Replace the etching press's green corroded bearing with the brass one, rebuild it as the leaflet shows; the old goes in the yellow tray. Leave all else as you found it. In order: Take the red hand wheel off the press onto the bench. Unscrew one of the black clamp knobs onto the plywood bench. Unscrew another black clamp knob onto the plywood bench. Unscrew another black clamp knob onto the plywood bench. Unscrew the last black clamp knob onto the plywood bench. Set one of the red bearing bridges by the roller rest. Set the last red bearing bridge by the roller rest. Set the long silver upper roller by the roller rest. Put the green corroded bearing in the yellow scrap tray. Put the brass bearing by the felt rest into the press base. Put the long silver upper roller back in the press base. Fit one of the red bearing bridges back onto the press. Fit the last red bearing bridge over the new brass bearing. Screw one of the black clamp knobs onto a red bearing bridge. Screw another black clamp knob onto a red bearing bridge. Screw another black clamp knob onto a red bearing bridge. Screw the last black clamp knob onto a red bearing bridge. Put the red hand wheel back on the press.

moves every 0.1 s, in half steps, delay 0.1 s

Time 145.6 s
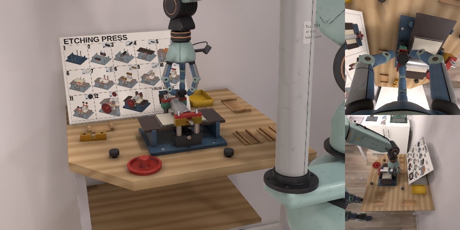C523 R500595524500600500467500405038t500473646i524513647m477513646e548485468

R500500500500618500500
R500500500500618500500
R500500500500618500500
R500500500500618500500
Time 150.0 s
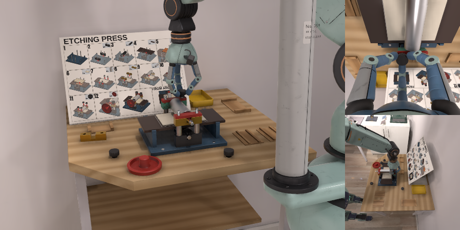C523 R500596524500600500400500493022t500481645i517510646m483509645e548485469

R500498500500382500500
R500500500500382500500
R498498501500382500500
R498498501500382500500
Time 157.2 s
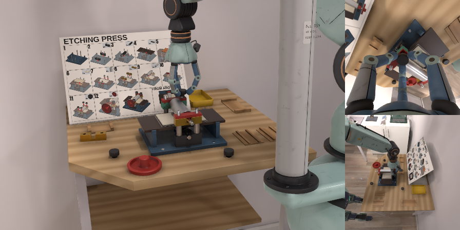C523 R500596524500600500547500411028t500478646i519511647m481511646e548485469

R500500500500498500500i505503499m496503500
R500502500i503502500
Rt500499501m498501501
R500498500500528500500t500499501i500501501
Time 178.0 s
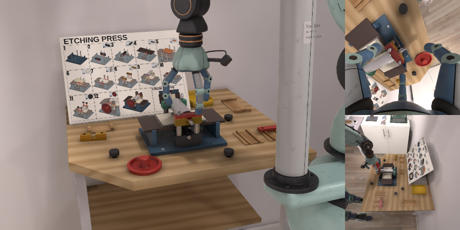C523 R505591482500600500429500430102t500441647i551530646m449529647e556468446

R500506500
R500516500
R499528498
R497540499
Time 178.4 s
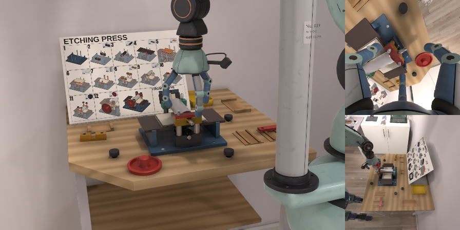C523 R505594482500600500429499430102t500441647i551530646m449529647e555469447

R497540499502500499500
R500528500
R502516499
R500506500
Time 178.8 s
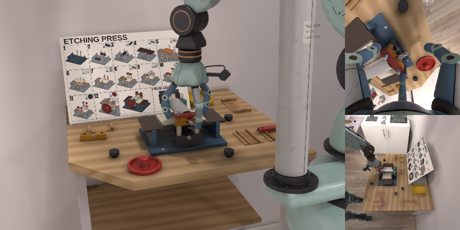C523 R505601482500600500429500430102t500441647i551530646m449529647e551472450

hold
Rt500505500i495497500m505497500
Rt500511500i489494500m511494500
Rt500511500i489494500
Rt500508500i489494500m510494500
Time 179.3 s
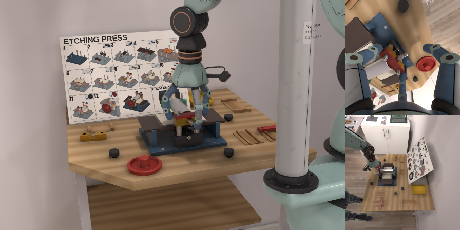C523 R504601482500600500429500430088t500448647i545526646m455526647e551472450

Rt500496500i499499500m502498500
Rt500501499i495497499m508494499
Rt500507499i490494498m514490498
Rt500511499i488492497m515490497
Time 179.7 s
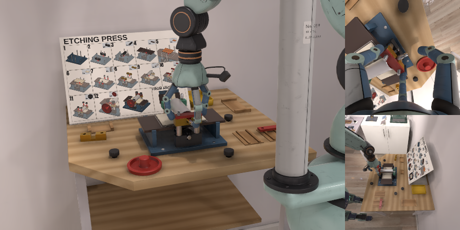C523 R504601482500600500429500430079t500448646i536521646m458525646e551472450

Rt500516498i486492497m518488496
Rt500516498m518487496
Rm518486496
Rm517485496
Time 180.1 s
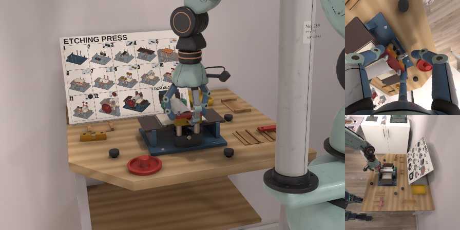C523 R504601482500600500428500430067t500449646i523514643m460526646e551472450

hold
R501498497
R500492500
R498482501
R500470500500500500500m516483496
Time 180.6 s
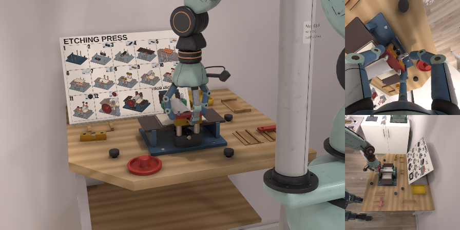C523 R504599482500600500428500430067t500450646i522513643m460526646e552471449

R503462501
R517460503
R534462506
R561476513m514481496
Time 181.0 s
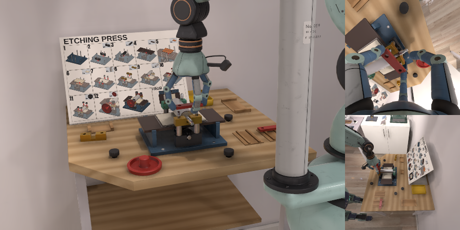C523 R507592483500600500428500430066t500450646i522513643m461527646e558467446

R586494519
R599512522
R599522522m513480496
R598530520
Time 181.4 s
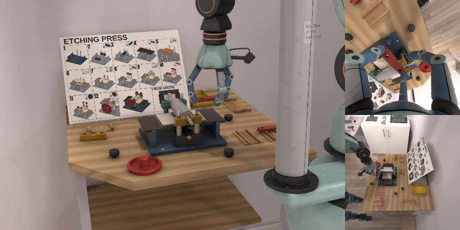C523 R526592487499600500429500430066t500450646i522513643m461527646e567465445

R598536520
R598540520
R596542521m513479496
R593544520
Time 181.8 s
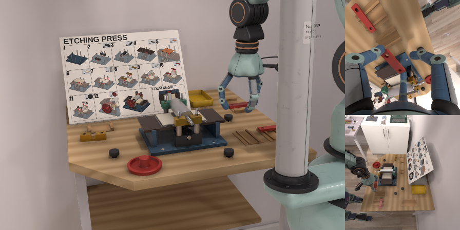C523 R550601492499600500429499430066t500449646i522513643m461526646e572465450

R591546519
R585550517
R574548516
R552540511
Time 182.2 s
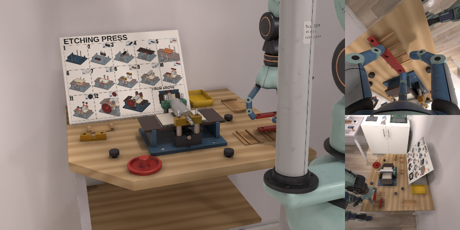C523 R566610496499600500428500430067t500449646i522513643m460526647e576470461

R528528507t501514499m513479496
R512514503
hold
hold
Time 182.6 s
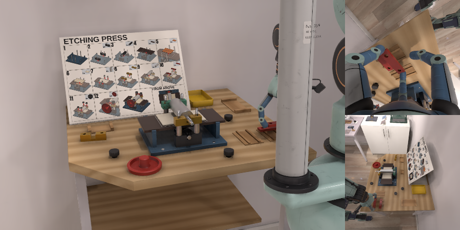C523 R572615497500600500429500430067t500448646i522513643m459524647e577472464

hold
R497508499
R497520499
R497528499500502500500
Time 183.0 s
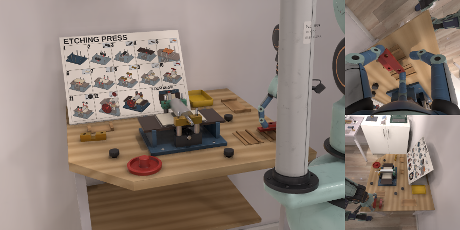C523 R572617497500600500428501430067t500448647i522513643m459524647e577473466

R497532499
R500528500
R500518500
R500508500
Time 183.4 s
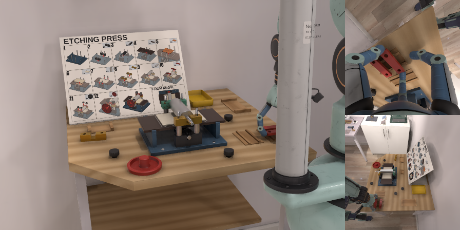C523 R572623497500600500428500431067t500448647i522513643m459524647e576477472

hold
Rt501515498m513481496
R500502500498500501500
hold
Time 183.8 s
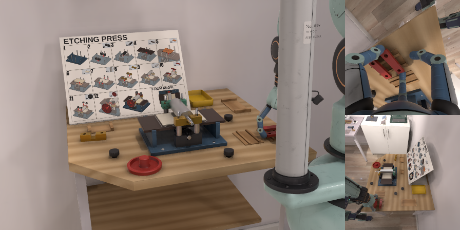C523 R572623497500600500428500431067t500448646i522513643m459524647e576477472

hold
Rt501511499m512489498
Rt500504500m503495500
Rt500499500i501501500m499500500
